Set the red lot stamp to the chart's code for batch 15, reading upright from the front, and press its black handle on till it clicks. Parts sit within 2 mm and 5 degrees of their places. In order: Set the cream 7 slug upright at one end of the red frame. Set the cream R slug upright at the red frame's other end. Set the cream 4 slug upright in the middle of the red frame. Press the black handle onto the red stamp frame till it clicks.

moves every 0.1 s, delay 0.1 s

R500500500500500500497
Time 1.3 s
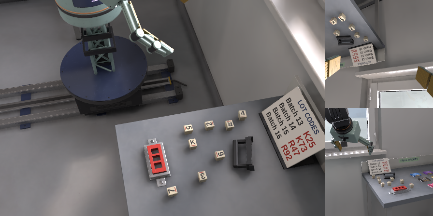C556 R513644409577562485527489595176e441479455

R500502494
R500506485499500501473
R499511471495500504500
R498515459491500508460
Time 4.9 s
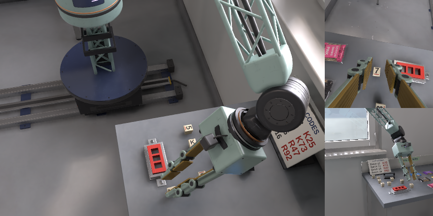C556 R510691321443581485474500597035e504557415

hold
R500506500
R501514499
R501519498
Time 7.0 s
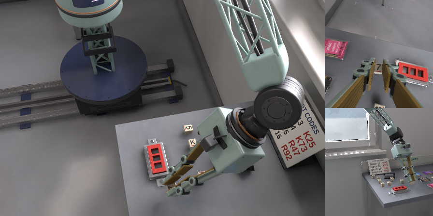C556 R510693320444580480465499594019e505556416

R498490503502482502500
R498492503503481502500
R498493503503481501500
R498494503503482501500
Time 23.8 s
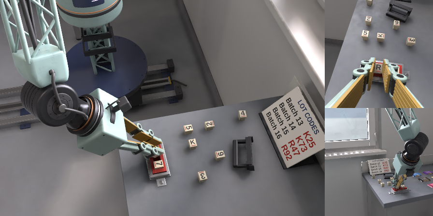C556 R497696348558581512521499402019e439531404

R500501500500500500500
hold
hold
hold
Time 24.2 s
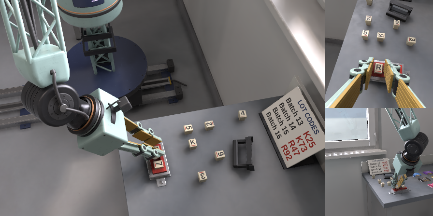C556 R497697348557581512521500402028e440531404

R501491500
R505483502
R520480510500501498500
R536483517501502497505
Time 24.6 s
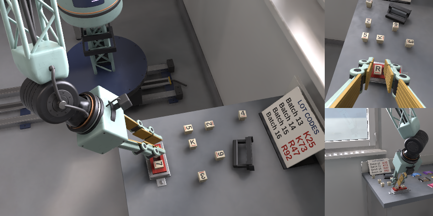C556 R498693348557581512521499402028e440528406

R545487521501503496500
R549491524501503495511
R550495524501503494500
R550496524501503494500
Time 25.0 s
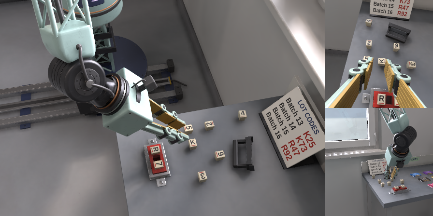C556 R515687357562578510517499402037e450523412

R550498524501503494500
R551500524501502494500
R551502524501502494500
R549504524501503494500
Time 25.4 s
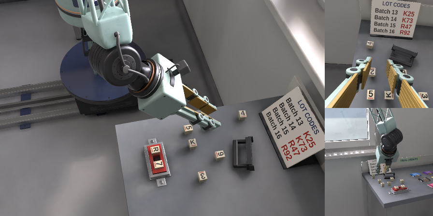C556 R537686368568573508513499401039e462521416

R546507522501503495500
R540509520501503495500
R529510514
R517509508500501497500
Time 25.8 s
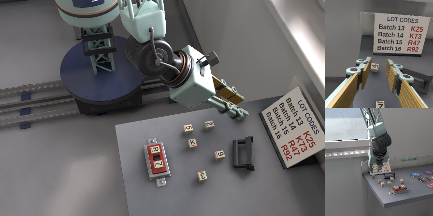C556 R557689378572569506509500400039e476524419

R507506503
hold
R500500500
hold
